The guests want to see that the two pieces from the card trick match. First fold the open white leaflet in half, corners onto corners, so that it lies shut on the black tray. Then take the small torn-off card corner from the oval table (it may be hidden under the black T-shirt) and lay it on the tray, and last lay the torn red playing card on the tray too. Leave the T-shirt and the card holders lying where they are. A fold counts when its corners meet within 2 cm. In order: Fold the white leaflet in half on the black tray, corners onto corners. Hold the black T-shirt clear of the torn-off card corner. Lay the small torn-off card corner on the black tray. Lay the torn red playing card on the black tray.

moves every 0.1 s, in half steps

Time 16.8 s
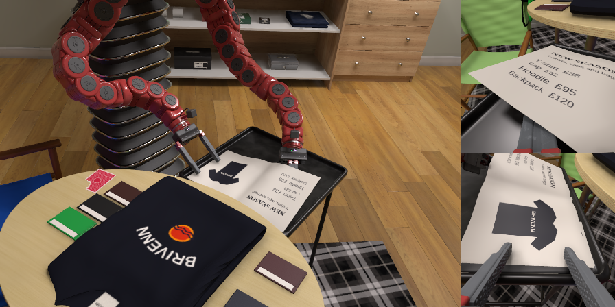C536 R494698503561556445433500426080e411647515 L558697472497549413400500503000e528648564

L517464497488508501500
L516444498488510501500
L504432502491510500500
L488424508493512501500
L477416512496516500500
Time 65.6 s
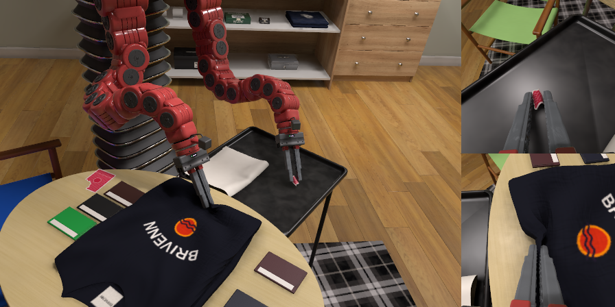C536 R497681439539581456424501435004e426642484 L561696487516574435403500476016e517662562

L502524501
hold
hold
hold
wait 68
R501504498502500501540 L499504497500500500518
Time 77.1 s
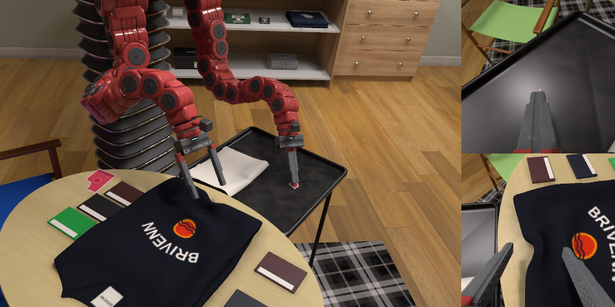C536 R496667438538580454422501437076e427633480 L561698487516574435403500476000e517663563

R444456409490536493500 L499510497
R435468392491540496500e491486487 L499510497
R433478382490540498500e502498486
R433484376490538498500e509500480
R432486373490538498500e514502480 L501498498
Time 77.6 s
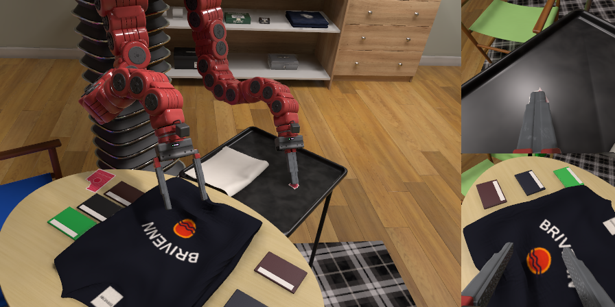C536 R483661416526576441408500460076e426631476 L561699487516574435403500476000e517663563

R430486372492538499500e519498478 L500490500e499498506
R430486374492538499500e526494477 L498482505e500494509
R431486375489538500500e536496474 L496474514e498494514
R430488374489540500500e543494473 L495468522e496494518
R430486374489540500500 L493468525e496494518
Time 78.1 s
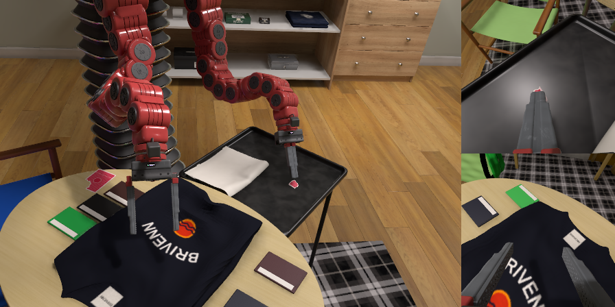C536 R470658393512573433401500483076e432631470 L561694489516574435403500476000e516662564

R428484373489540500500 L496478518e498496514
R427484375489540500500 L499488508e500496511
R426486377489540500500e578468458 Le501498507
R433490386491538500500e576466453 L501500498
R454494418493526501500e551474464
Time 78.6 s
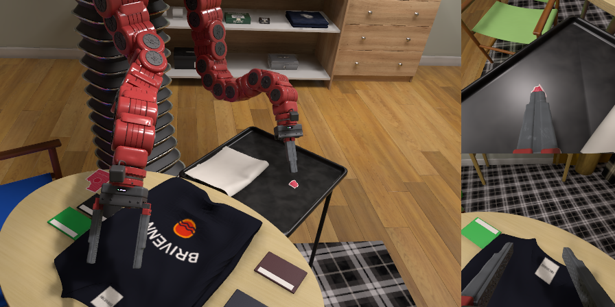C536 R454655367492569428401502513076e447625461 L560691492516574435403500476000e516662565

R475496454e523484482
R489498480497506503500e505498498
hold
R498504495
R500504496
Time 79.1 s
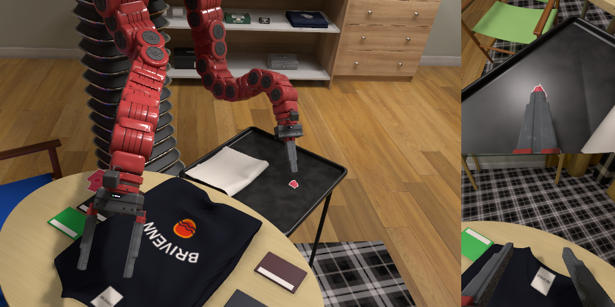C536 R452654363488568427401501517076e451622458 L560691492516574435403500476000e516661565

hold
R500500496 L501500498
R500492496e493494506 L501492498e499490506
R500480496e493480506 L501478498e499478506
R500464496e493466506 L499462497e499462506
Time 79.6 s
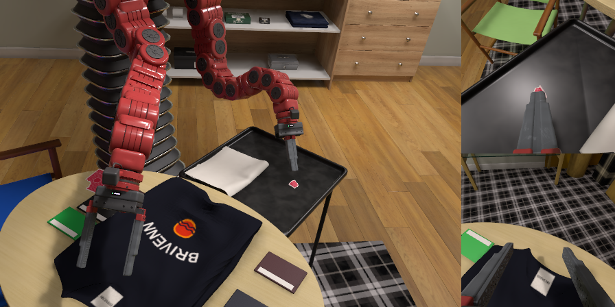C536 R452652363488567427401501517076e451621458 L560690492516574435403500476000e516660565

R500450496e493454506 L499450497e502450505
R500438496e494444504 L499438497e503442503
R500440496e494444504 L501440498e502442505
R500442496e493444506 L501440498e500442504
R500446496e493446506 L501444498e500444504
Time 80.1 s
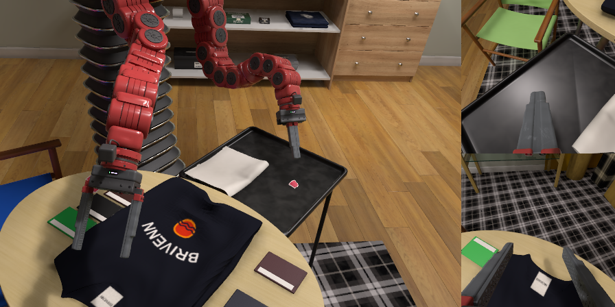C536 R452639363488567427401501517076e451609458 L560676492516574435403500476000e516649564

R500450496e492450507 L499448497e499446506
R500450496e492450507 L499450497e499448506
R499450497e492450507 L500450496e501448507
R500448496e492450507 L500448496e501448507
R500452496e492452507 L502452496e501448507
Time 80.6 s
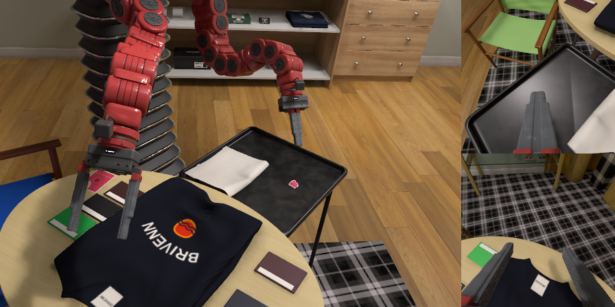C536 R452628363488567427401501517076e452598458 L560665492516574435403500476000e516637564

R500452496e493452506 L501450498e499448508
R500450496e490452507 L501450498e499448508
R500450496e490452507 L499450497e499448508
R500448496e490450507 L499448497e499446506
R500450496e492450507 L499450497e499446508
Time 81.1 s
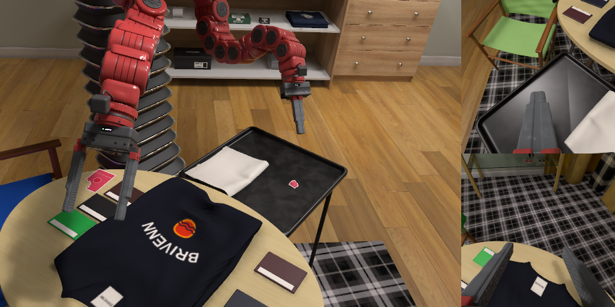C536 R452617363488567427401501517076e452587458 L560654492516574435403500476000e516626564

R500458496e491454509 L501456498e500450511
R500470496e491466509 L501470498e500462511
L501484498e500478511
Le499492508
hold
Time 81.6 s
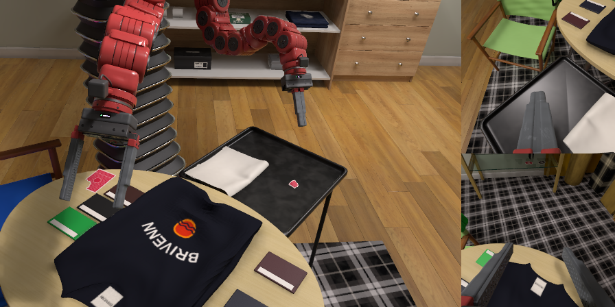C536 R452611364488567427401501517076e452580458 L560649492516574435403500476000e516619565

hold
hold
L457508483503508499540
L413514469503514499540
L378518460502522501540
L365520459502524501540e431518502
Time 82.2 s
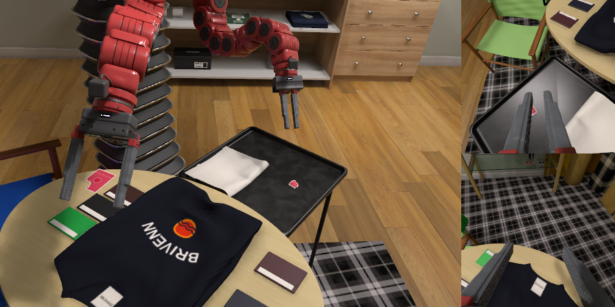C536 R452611363488567427401501517076e452580458 L550650488512575434402501482023e510620563

L363522458502524501540e435516503
L363522458502524501536
L364520456502526501500
L363520458500526500500
L363520458500526500500
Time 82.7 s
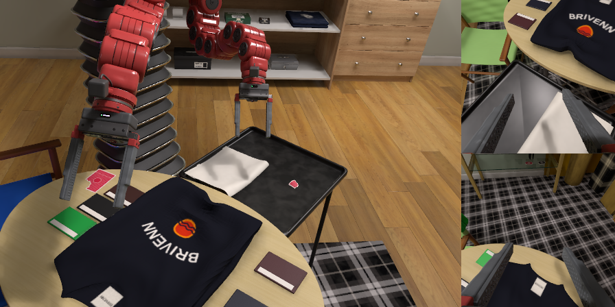C536 R452611364488567427401501517076e452580458 L521654481501575434400501499074e496622562

L363520458500526500500
L365520463502524501500e443506496
L364520467502524501500e442506498
L363520473502522501500e438506501
L361522477503520499500e433504503
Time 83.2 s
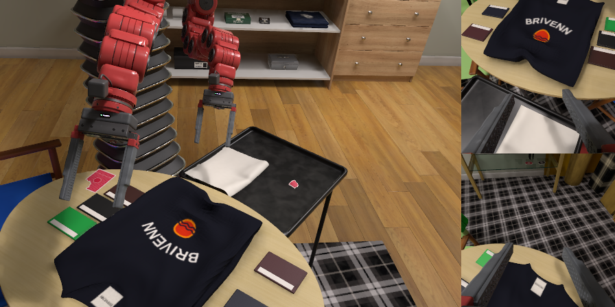C536 R452611363488567427401501517076e452580458 L493657474490576436401501516074e484623559

L359520482504518500500e429502503
L360520485504516500500e428500505
L362518486503516499500e428500505
L362518486503514499500
L362520486503516499500e415490503
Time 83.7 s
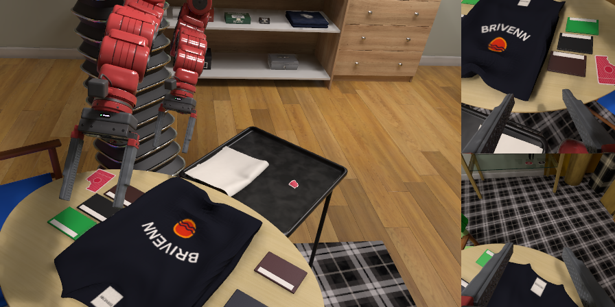C536 R452611363488567427401501517076e452580458 L465661471483577439404501528074e469623558

L361520488504516500500
L360520489504516500500
L360518489503516499500
L360522489503516499500
L364520489502516501500
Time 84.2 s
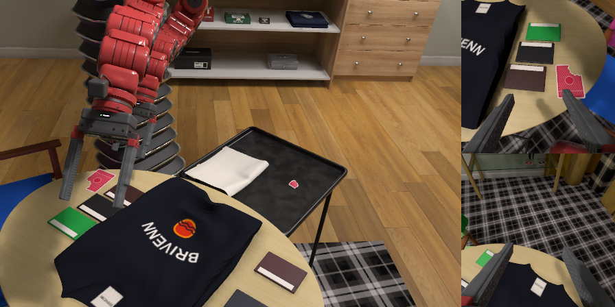C536 R452611363488567427401501517076e452580458 L439665470478579443407501537074e454620555

L380526490502516501500
L401532491502512501500
L430546495
L457550494502504501500
L482542496
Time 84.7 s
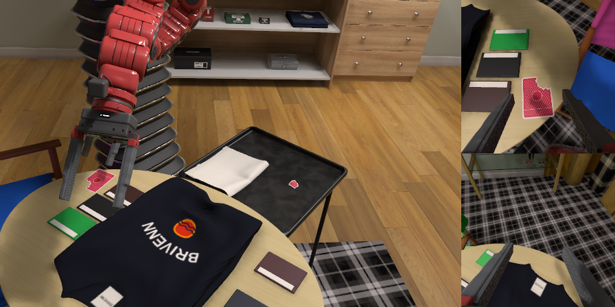C536 R452611363488567427401501517076e452580458 L417672469474580446411501545074e447618551

L495526498
hold
hold
hold
L505524489500498500500
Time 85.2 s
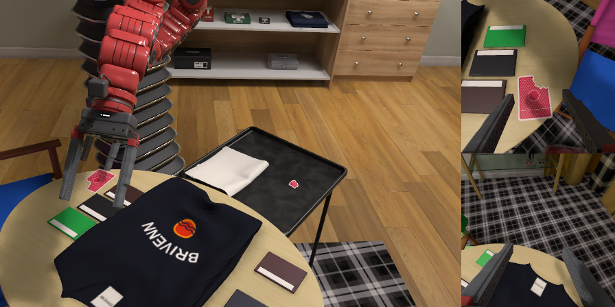C536 R452611364488567427401501517076e452580458 L416675469473580447411500546074e447619551

L509540484500496500500
L510548483
L508542486
L504532491
L502526495
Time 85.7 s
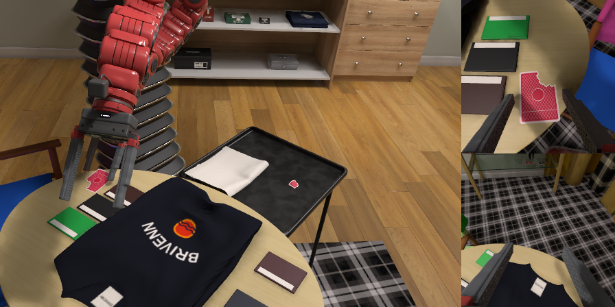C536 R452611363488567427401501517076e452580458 L418682466474580446410500544074e450621548

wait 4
L499506497
hold
L499506497
hold
hold
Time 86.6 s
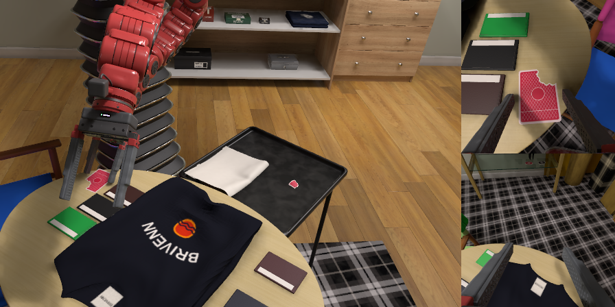C536 R452611364488567427401501517076e452580458 L418684466474580446410500544074e451621548

L499506497500500500487
hold
hold
L502506496500500500497
hold
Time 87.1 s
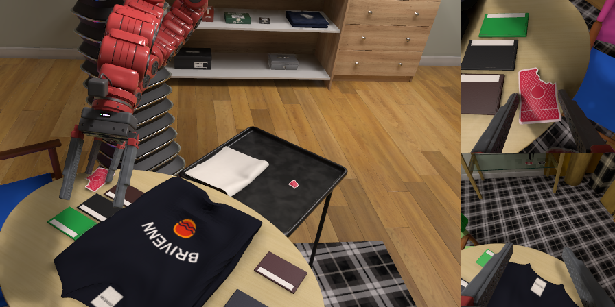C536 R452611364488567427401501517076e452580458 L417684466473580446410500544060e451621548

hold
hold
L500506496
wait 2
L500506496501500498496
hold
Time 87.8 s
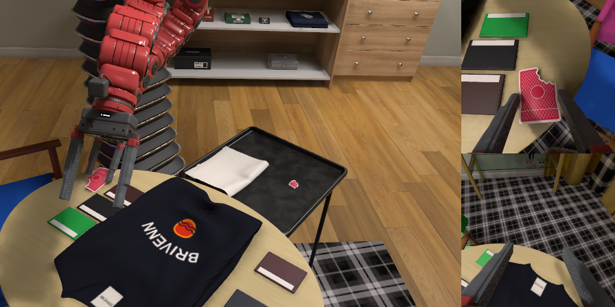C536 R452611364488567427401501517076e452580458 L418684466473580446410500544059e451621548

hold
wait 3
L502502496
L502494496
L502484496
L499470497
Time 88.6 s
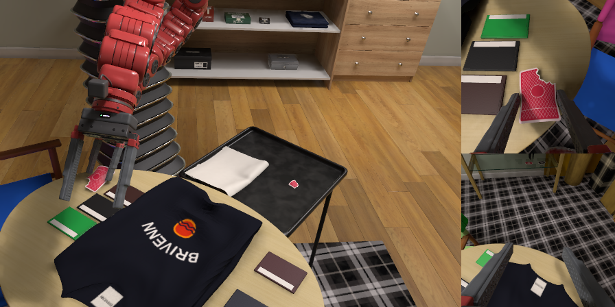C536 R452611363488567427401501517076e452580458 L418682466474580446410500544056e450621548

L499460497
L497452497
L499456497
L499470497
hold
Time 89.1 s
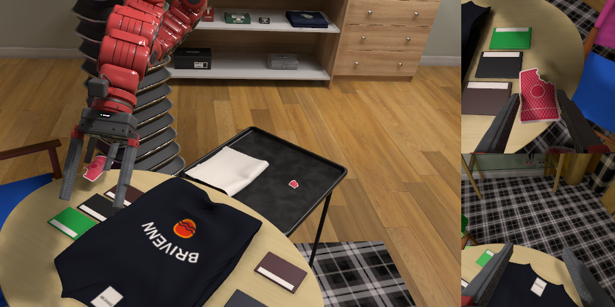C536 R452611363488567427401501517076e452580458 L418674466474580446410501544056e448618549

hold
hold
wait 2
L542496499499494502500
L587490502497490501500
L623484505497486501500e544526539
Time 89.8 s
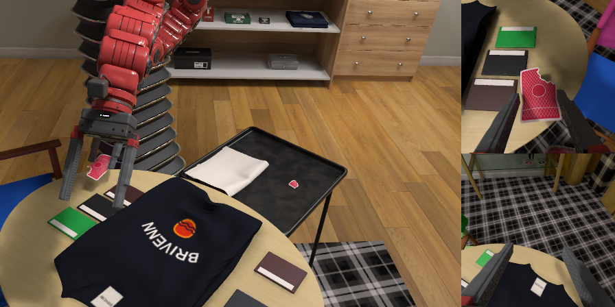C536 R452611363488567427401501517076e452580458 L423672466475580445409500542056e450619551

L634484505497484501500e552526536
L637480503497484501500
L639482503496484500500
L638482505496484500500
L640482506496484500500
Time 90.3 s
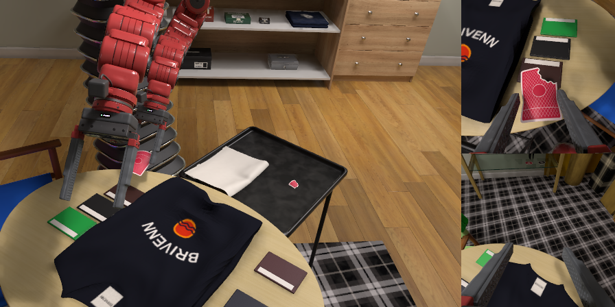C536 R452611363488567427401501517076e452580458 L448669468480578441405500533056e462623556

L636488509497484501500
L638494510497482501500
L635510513498478499500e560518527
L634526519500474500500
L632536522500472500500
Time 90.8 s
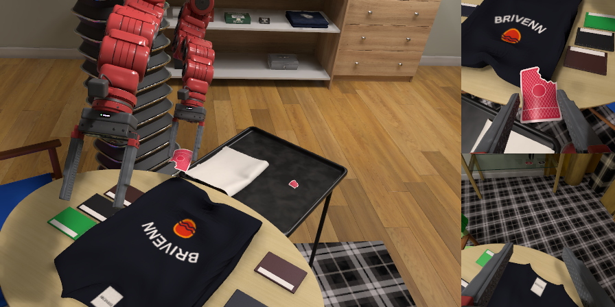C536 R452611363488567427401501517076e452580458 L479667470489577437402500518056e474626559

L632542524500472500500
L633546525498470499500
L633546525498470499500
L633548527498470499500
L632548524500472500500e555520525
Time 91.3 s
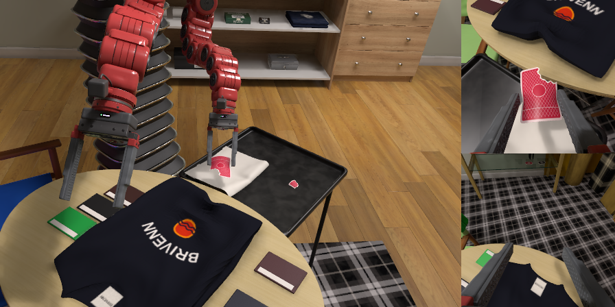C536 R452611364488567427401501517076e452580458 L506676475501576435400500498056e485630563

L631548515501472498500e563518515
L631550506503474499500
L628556503504476500500
L624554497504478500500
L602558498506482501500
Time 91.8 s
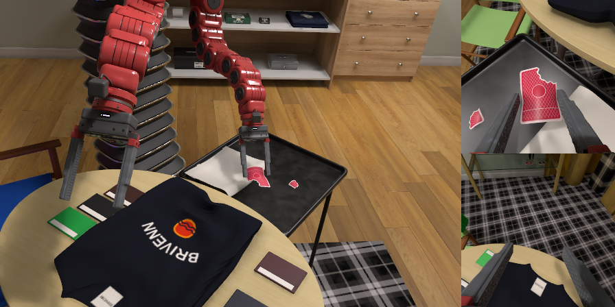C536 R452611364488567427401501517076e452580458 L530685477512577437402500482056e499632561

L574556496506488501500
L541550497
L517544497504496500500
L505536498504498500500
L501530498
